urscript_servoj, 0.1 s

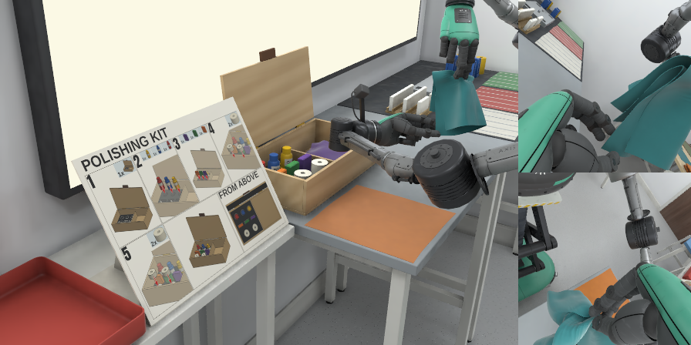R joints 94 32 -58 100 114 -100 -42, 396 -44 1109, 7 -13 -99, -46 88 -14, 0, tips 15 40 125, 25 50 126, 7 52 126, -10 43 56, -22 42 51. L joints 66 16 -62 55 141 -94 -7, 430 -30 969, -96 -27 -9, -27 96 1, 19, tips 15 -30 124, 24 -64 125, 6 -65 125, -10 -41 66, -21 -39 59. Torso joints 234. Base. Camera 36 1217 1439, 53 -74 -42, -81 -58 0
servoj([1.6392, 0.5591, -1.0062, 1.7519, 1.9918, -1.7452, -0.7343]) # right
rq_move(255) # right
set_thumb([0.015, 0.040, 0.125]) # right
set_index([0.025, 0.050, 0.126]) # right
set_middle([0.007, 0.052, 0.126]) # right
set_ring([-0.010, 0.043, 0.056]) # right
set_little([-0.022, 0.042, 0.051]) # right
servoj([1.1531, 0.2871, -1.0872, 0.9657, 2.4584, -1.6426, -0.1248]) # left
rq_move(203) # left
set_thumb([0.015, -0.030, 0.124]) # left
set_index([0.024, -0.064, 0.125]) # left
set_middle([0.006, -0.065, 0.125]) # left
set_ring([-0.010, -0.041, 0.066]) # left
set_little([-0.021, -0.039, 0.059]) # left
set_torso([0.234])
set_base([0.000, 0.000, 0.0000])

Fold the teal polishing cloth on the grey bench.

set_thumb([0.017, 0.060, 0.118]) # right
set_index([0.021, 0.041, 0.122]) # right
set_middle([0.005, 0.041, 0.121]) # right
set_ring([-0.010, 0.044, 0.055]) # right
set_little([-0.021, 0.041, 0.052]) # right
servoj([1.1409, 0.2990, -1.0852, 0.9990, 2.4566, -1.6259, -0.1171]) # left
rq_move(202) # left
set_thumb([0.015, -0.029, 0.124]) # left
set_ring([-0.010, -0.041, 0.065]) # left
set_base([0.000, 0.000, 0.0002])
